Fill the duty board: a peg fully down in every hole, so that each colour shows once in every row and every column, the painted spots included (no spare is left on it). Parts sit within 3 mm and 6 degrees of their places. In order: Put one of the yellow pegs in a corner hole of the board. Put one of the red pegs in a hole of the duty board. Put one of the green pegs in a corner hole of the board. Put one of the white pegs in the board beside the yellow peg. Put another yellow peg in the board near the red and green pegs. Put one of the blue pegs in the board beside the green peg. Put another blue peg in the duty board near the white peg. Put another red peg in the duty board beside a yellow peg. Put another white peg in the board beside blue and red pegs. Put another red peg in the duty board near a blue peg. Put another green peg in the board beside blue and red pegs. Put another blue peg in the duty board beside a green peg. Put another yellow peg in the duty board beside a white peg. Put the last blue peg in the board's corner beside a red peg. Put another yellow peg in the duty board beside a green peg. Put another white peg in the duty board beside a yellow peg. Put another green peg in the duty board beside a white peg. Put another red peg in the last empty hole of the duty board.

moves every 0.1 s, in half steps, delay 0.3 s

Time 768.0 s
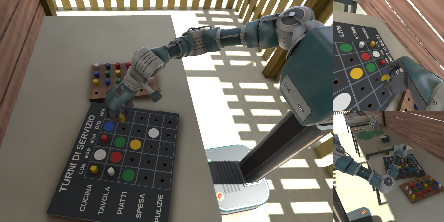C556 R471659347500600500411500454012t515532624i524561625m506559625r490543556l478542551e538636423

hold
Rt501508498
hold
hold
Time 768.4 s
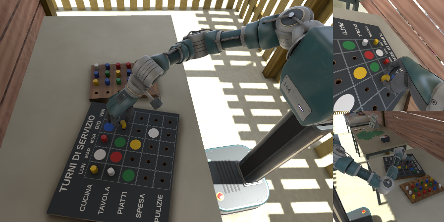C556 R471663346500600500411500454012t515533624i524561625m506559625r490543556l478542551e539637423

Rm501497499
hold
hold
R503502499t501508498m500498499
R501504498i499495498
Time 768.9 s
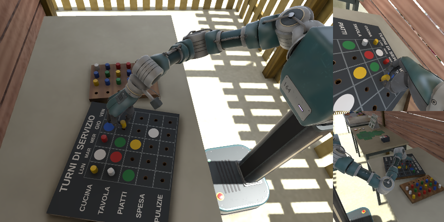C556 R471663346500600500411500454012t515532624i524561625m506559625r490543556l478542551e539637423

R500508500t501507498
R501510498
R503512499t501508497i498494498m500497499
R503510499t501510497
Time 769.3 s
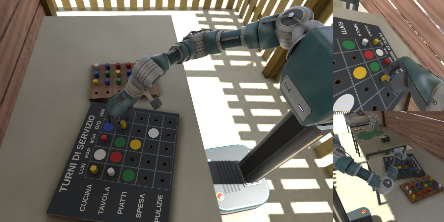C556 R471664346500600500411500454012t515532624i524561625m506559625r490543556l478542551e539637423

R503510499
R503510499i499493498
R503512499
R503510499
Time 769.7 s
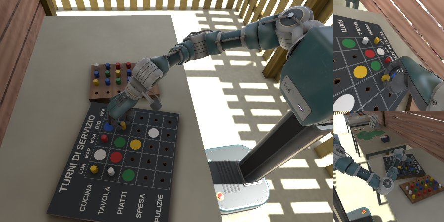C556 R471666346500600500411500454012t515532624i523561625m506559625r490543556l478542551e540638423

R503508499
hold
hold
hold
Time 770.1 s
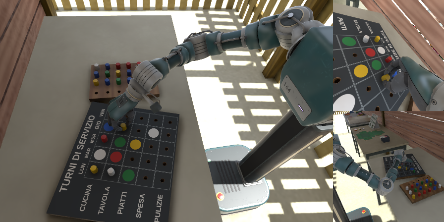C556 R471668346500600500411500454012t515533624i524561625m506559625r490543556l478542551e540639423

R503500499t500506499i499496499m500498500
Rt500501500i500499500m500499500
Rt500499500i500501500m500501500
Rt500499500i500502500m500502500
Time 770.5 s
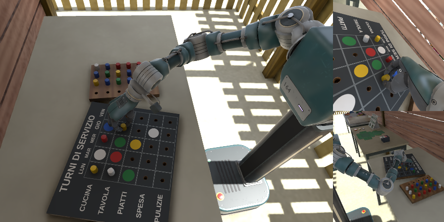C556 R471669346500600500411500454012t515532624i524561625m506559625r490543556l478542551e540639423

R503496499t500498500i500502500m500503500
R503486499t500498500i500503500m500503500
R502464501t500493500i500507500m500509500r500499502l500499502
R502446507t500493500i500507500m500509500r500499504
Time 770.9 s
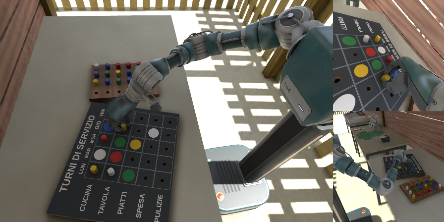C556 R471669346500600500411500454017t515530624i524563625m506561625r490543556l478542551e540639423

R500440530500504500500m500507500r500497505l501498505e491470524
R500444555500508500500r500499506l500499503
R499460580500512500500l501498504
R501478594500514500500r500501503l501498503
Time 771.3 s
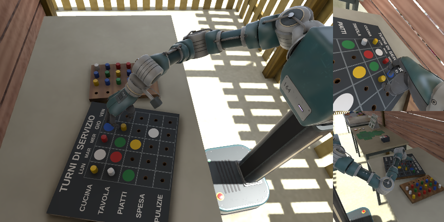C556 R471660349500600500411500454032t515523624i524570625m506570625r490541560l478541554e539635425

R502492601500516500500i499501500r500500502l501499503
R500496602500516500500r500500502
R500502602500516500500
R499508604503516499500l500500501
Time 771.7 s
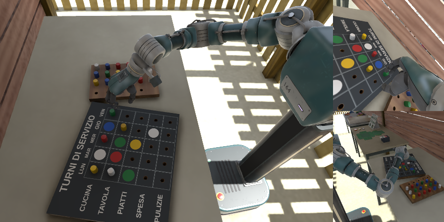C556 R471654367500600500407500463033t515523624i524571625m506571625r490541565l479538558e544631438

R501512604502516501500
R499516604500516500500
R500522589500514500500
R502526566500512500500
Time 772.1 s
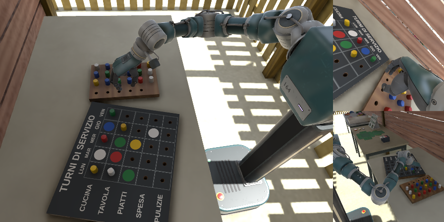C556 R470656391500600500403500475034t515523624i523572625m506571625r490541566l479539559e553628450

R501524539
R501518520500504500500
R502508507
hold
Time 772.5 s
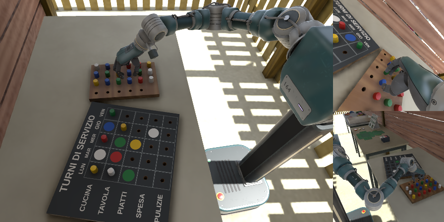C556 R470661403500600500402500482034t515523624i523572625m506571625r490541566l479539560e560625457

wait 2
R503514499t500506500i500494500m500494500
R503528499t500512500i500489500m500489500
R503534499t501503500i500499500m500499500
R503528499t501508498i500496499m500496499r500500498l500501499
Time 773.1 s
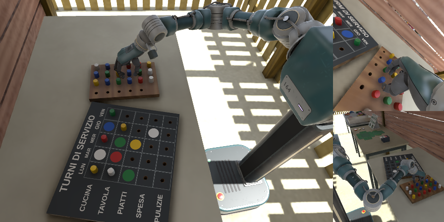C556 R470662404500600500402500482033t515523624i523571625m506571625r490541566l479539560e561625457

R503520499t500503500i500495500m500496500r500499500l500501500
R503512499t500502499i500497499m500498499
Rt501506498i500497499m500498499r500500499l500500499
Rt502513495i499496498m500496498r500500497l501500497
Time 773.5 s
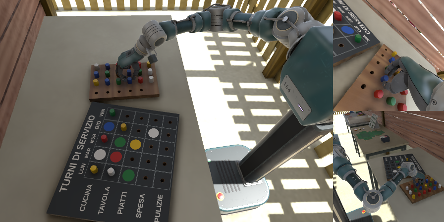C556 R470668404500600500402500482015t515533624i524563625m506563625r490540565l479539559e562627457

Rt501508498i499497499m500498499
Ri499496499m500497499r500500497l501501497
Rt501507498r500500497
Rt501509498i499494499m500496499r500500497l500500498
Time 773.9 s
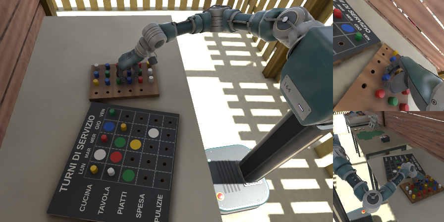C556 R470669404500600500402500482013t515534623i523563625m506562624r490540563l479539557e562627457

Rt501511497m500495499r500500497l500500498
Rt501512496i499494498m500495498l500500498
Rt501513496i499492498m499494498r500501498l500501498
R503498499l500501498
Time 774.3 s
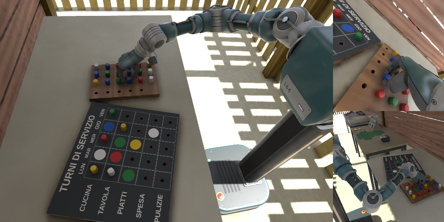C556 R470669404500600500402500482013t515534623i523563625m506562625r490540560l479540554e562627457

R503490499e497490503
R503480499t502513496m500494498r499501499l500501499
R501466498
R501450496
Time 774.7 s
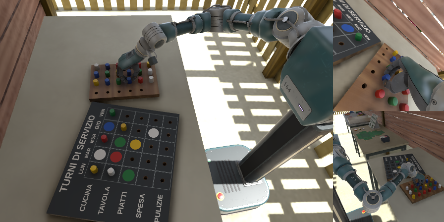C556 R470668404500600500402500482012t515534623i523562625m506561625r490541558l479541552e562627457

R503434492r500501499
R503428473502496501500
R506436443500490500500
R506452411500486500500
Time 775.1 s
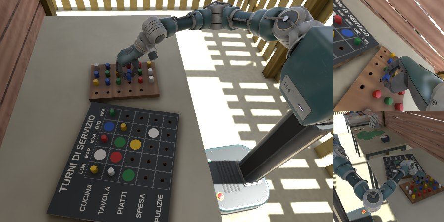C556 R470660404500600500402500482012t515534623i523562625m506561625r490541557l478542551e560624458

R508470395500482500500
R509488386500480500500
R510504383500480500500
R509518391500482500500
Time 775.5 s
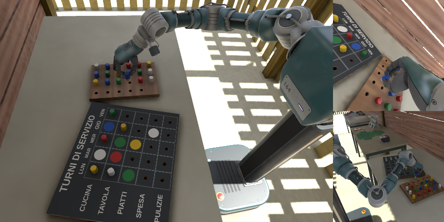C556 R471650389500600500404500474012t515534623i523562625m506561625r490542556l478542551e552625450

R509530403500486500500
R507542428500490500500
R507548451499492502500
R505546474
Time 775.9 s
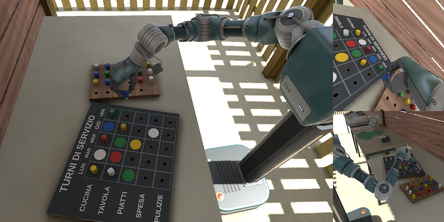C556 R472654365500600500408500461012t515534623i523562625m506561625r490542556l478542551e544631438

R504534489500498500500
R502518494
hold
R503502499
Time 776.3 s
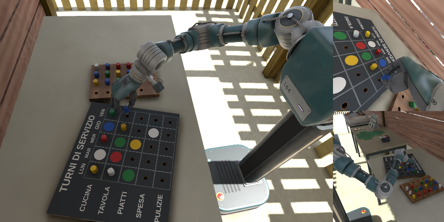C556 R473662360500600500409500458012t515534623i523562625m506561625r490542556l478542551e544635434

hold
hold
hold
hold
hold
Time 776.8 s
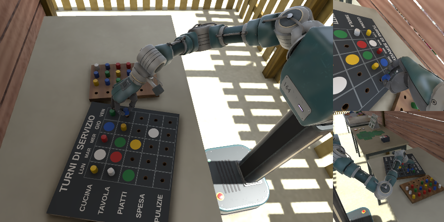C556 R473663360500600500409500458012t515534623i523562625m506561625r490542556l478542551e544636434

R503500499499500504500e502494507
R504502499495500507500
R506506500494500506500
R506510500
R502510501
R501512498
R503512499
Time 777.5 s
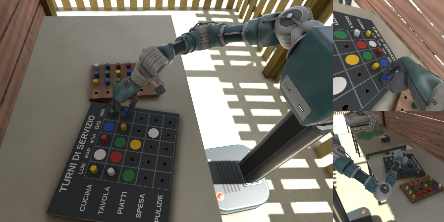C556 R473664360497600497409496458012t515534623i523562625m506561625r490542556l478542551e546636436

R503512499
R503510499
R503510499
R503506499
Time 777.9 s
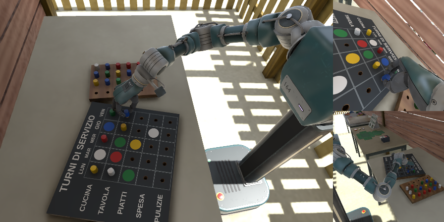C556 R473666360497600497409496458012t515534623i523562625m506561625r490542556l478542551e547637436

Ri499491497r500501499
hold
hold
R503500499t502508498i499495499m500497499
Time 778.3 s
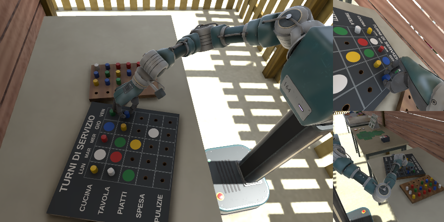C556 R473668360497600497409496458012t515534623i523562625m506561625r490542556l478542551e547637436

Rt500501500i500499500m500499500
Rt500499500i500501500m500501500
Rt500499500i500502500m500502500
R501496498t500499500i500502500m500502500
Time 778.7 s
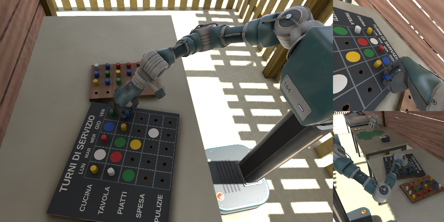C556 R473668360497600497409496458013t515534624i524562626m506561625r490543556l478542551e547637436

R501488498t500498500i500503500m500503500
R500466500t500492500i500507500m500507500r500499502l500499502
R498446506t500492500m500507500r500499504l501498503
R485438524502504501500t500493500r500497505l501498506
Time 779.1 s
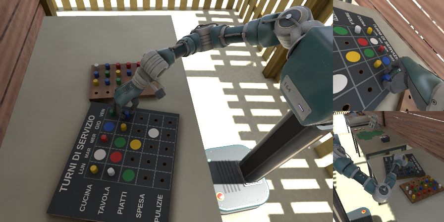C556 R473668360497600497409496458018t515532624i524565626m506564625r490543556l478542551e547637436

R471444545503508499500r500499506l500500504
R457462567501514498500m500501500l500500503
R450478582501516498500r500501503l500500502
R445496589503516499500r500500502
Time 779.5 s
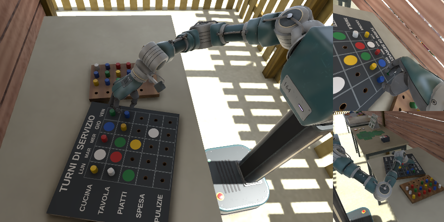C556 R470657365497600498408496461033t515523624i524571626m506571625r490540562l479540556e545632437

R443504588503516499500r500500502
R443512588503516499500l500499501
R444514586503516499500
R454520575503514499500
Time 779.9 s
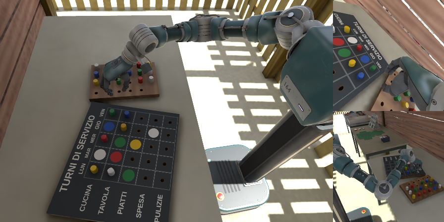C556 R459655383498600499404498471033t515523624i524571626m506571625r490541565l478540558e545629441

R465524556503510499500
R480524533502506501500
R490518516
R500510506500502500500
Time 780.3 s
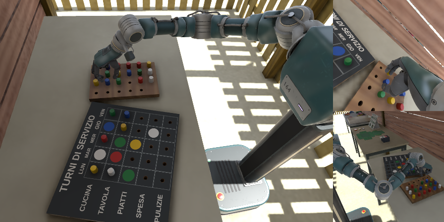C556 R450658397500600500402500480034t515523624i524571626m506571625r490541566l478539559e545627442

R502502501
hold
hold
hold
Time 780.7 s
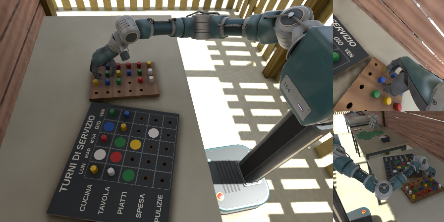C556 R447662401500600500402500482034t515523624i524571626m506571625r490541566l478539559e545628441

R503512499t500504501i500493500m500494500
R503526499t500510501i500488500m500489500
R503534499t500511500i500494500m500489500
R503528497t500506500i500495500m500495500
R503520497t500502499i499497499
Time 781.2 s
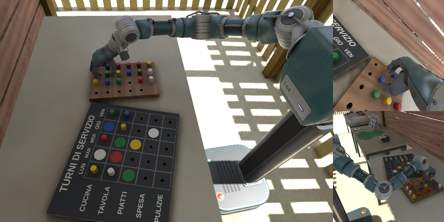C556 R447664401500600500402500482024t515526625i524565626m506566625r490541566l478539559e545629441

R504512499t501506498i499494499m500498499r500500499
R503506499t502513496i499492498m500495498r500500497l501501497
Rt502516495i499492498m500493497
Rr500500497
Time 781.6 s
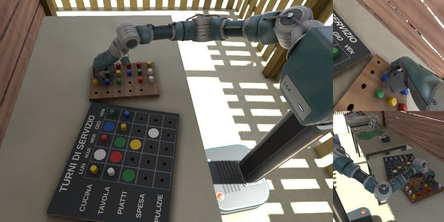C556 R448669400500600500402500482014t515532624i524561626m506561625r490541565l478539559e546630441

Ri498492497m500492496r500500497l501500498
Rm500492497l500500498
Rt501512497i499493498m500494498r500500497l500500498
Rt501509497i499495498m499495498l500500498
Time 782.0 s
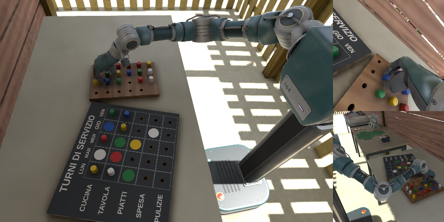C556 R448669400500600500402500482012t515533624i524560626m507560625r490541561l479540555e546631441

Rr500501497l500501498
Rm500496498l500501498
R503494499i499495499l500501498
R503488499t501511497m500495498r499501498
R503478499i499494498l500501499
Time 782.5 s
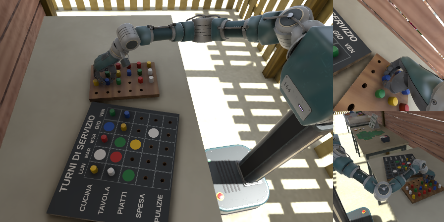C556 R448669400500600500402500482012t515532624i524560625m506560625r490541558l478541552e546631441

R503468499r499501499
R503452497e492478506
R503434492r500501500
R511428476500496500500
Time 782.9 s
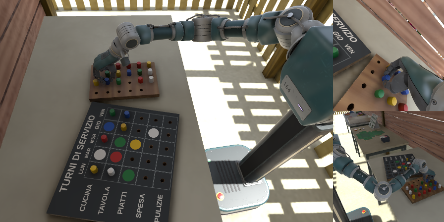C556 R448667401500600500402500482012t515533624i524560626m506560625r490542556l478542551e546629441

R523434447500492500500
R535450419500488500500
R542466400500486500500
R546482393500484500500
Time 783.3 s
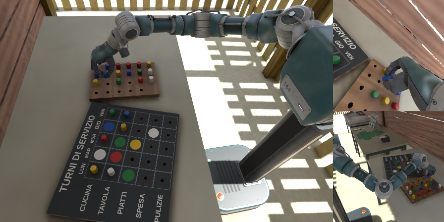C556 R450653396500600500402500479012t515533624i524559625m506560625r490543556l478542551e543625441

R549490392500484500500
R546496393500484500500t501512497m500494498
R546498393500484500500
R546500393500484500500e479510457
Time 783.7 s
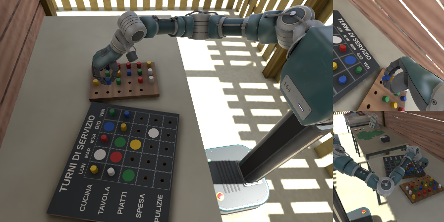C556 R458648375500600500405500469012t515533624i524559625m506560625r490543556l478542551e540627435

R546498393500484500500t501510497m500495498
R546500393500484500500i499495499
R546504393500484500500
R546508393498484499500t501509498
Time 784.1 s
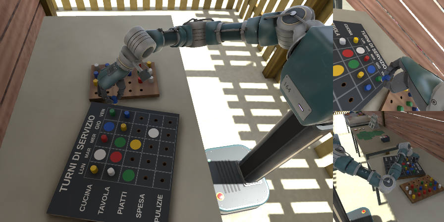C556 R467648354500600500409500459012t515533624i524560625m506560625r490543556l478542551e535629426

R546512393500484500500m499496498
R546520400500484500500t501508498
R540530412500486500500t501507498i499496499
R530542432500490500500t501506498m500497499l501500501
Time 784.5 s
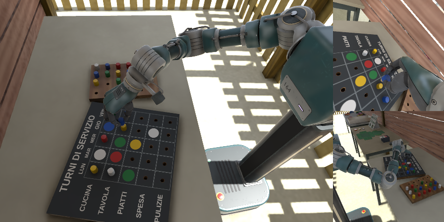C556 R474650335500600500413500450013t515532624i524560626m507560625r490543556l478542551e532632414

R521550454500494500500r500500501l501499501
R513546475m500498499e509516493
R507534492t500508498m500497499
R503518499t500509498
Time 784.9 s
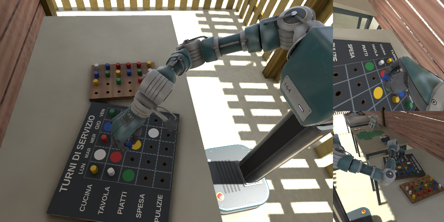C556 R481658318500600501418500443013t515532624i524560626m506560625r490543556l478542551e532636404

Ri499495498m500496498r500500499
Rl500501499
hold
hold
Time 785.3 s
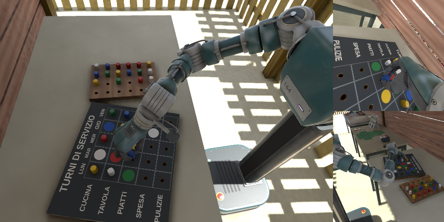C556 R482663317500600500418500442013t515532624i524560626m506561625r490543557l479541552e533638404

hold
hold
hold
R503500497
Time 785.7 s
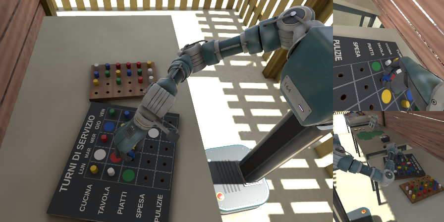C556 R482663317500600500418500442013t515532624i524559625m506560625r490543556l478542551e533638404

R502504494
R502506494500498500500
R503510497
R503510499
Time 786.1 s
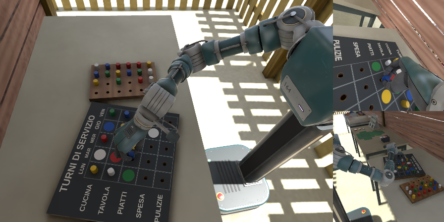C556 R482663316500600500418500442013t514532624i524559625m506560625r490543556l478542551e533638404

R503512499
R503512499
R503512499
R503512499
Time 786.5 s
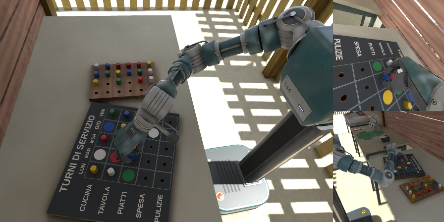C556 R482666316500600500419500442013t514532624i524559625m506560625r490543556l478542551e534639404

R503510499
R503508499t502509497i499496499m500497499
hold
hold
